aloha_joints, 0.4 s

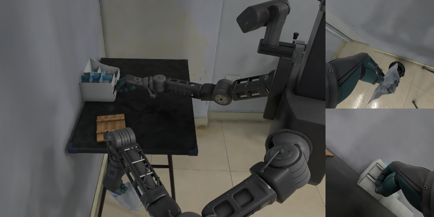R joints 51 13 -10 36 106 -20 -100, 856 -285 823, 75 12 -65, 60 28 75, 4, tips 15 37 125, 24 56 125, 6 57 125, -10 40 66. L joints 60 51 -54 96 61 -107 110, 550 305 854, -11 -41 -91, -23 -88 42, 0, tips 16 -45 125, 23 -55 127, 4 -44 123, -12 -47 122. Torso joints 233. Base. Camera 175 897 1737, 27 -74 -61, -94 -35 2
[1.041, 0.886, -0.950, 1.682, 1.058, -1.871, 1.919, 0.00, 0.016, -0.045, 0.125, 0.023, -0.055, 0.127, 0.004, -0.044, 0.123, -0.012, -0.047, 0.122, 0.885, 0.222, -0.170, 0.620, 1.857, -0.351, -1.751, 0.05, 0.015, 0.037, 0.125, 0.024, 0.056, 0.125, 0.006, 0.057, 0.125, -0.010, 0.040, 0.066, 0.233, 0.000, 0.000, 0.000]

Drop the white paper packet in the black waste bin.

[1.043, 0.885, -0.950, 1.679, 1.058, -1.871, 1.917, 0.00, 0.022, -0.088, 0.097, 0.018, -0.024, 0.111, 0.005, -0.035, 0.117, -0.012, -0.047, 0.122, 0.921, 0.176, -0.095, 0.545, 1.896, -0.352, -1.891, 0.07, 0.015, 0.037, 0.124, 0.024, 0.061, 0.127, 0.006, 0.057, 0.125, -0.010, 0.040, 0.066, 0.232, 0.000, 0.000, 0.000]
